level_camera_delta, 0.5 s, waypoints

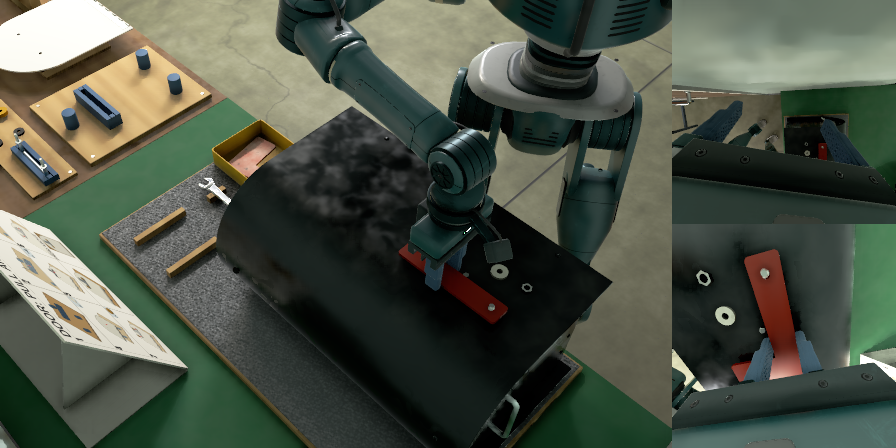R 145 830 615, 0 100 -1, -71 0 -71, 32. L 427 506 511, 27 94 -19, -87 15 -47, 110. Base. Camera 1106, 0 77 64, 100 0 0

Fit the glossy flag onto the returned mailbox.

R500506501500502500468 L500500500 B501500500
